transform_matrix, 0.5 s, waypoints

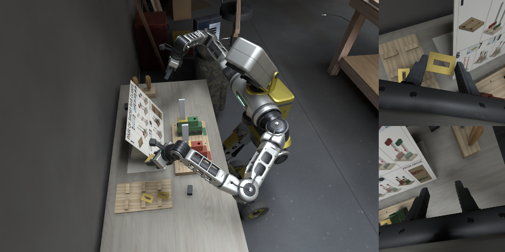R 386 -358 265, 40 -15 -91, -34 -94 0, 49. L 578 123 190, 48 -50 -72, -73 -68 -1, 51. Base. Camera 615 790 1102, -20 -65 -74, -95 30 -1
right matrix: 0.852 -0.342 0.397 0.386 -0.309 -0.940 -0.147 -0.358 0.423 0.002 -0.906 0.265; gripper: 0.049
left matrix: 0.489 -0.731 0.476 0.578 -0.529 -0.683 -0.504 0.123 0.694 -0.006 -0.720 0.190; gripper: 0.051
base: 0.000 0.000 0.000

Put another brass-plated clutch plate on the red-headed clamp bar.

right matrix: 0.852 -0.342 0.397 0.385 -0.309 -0.940 -0.147 -0.358 0.423 0.003 -0.906 0.266
left matrix: 0.079 -0.994 0.073 0.503 -0.715 -0.108 -0.691 0.107 0.695 0.002 -0.719 0.265; gripper: 0.041
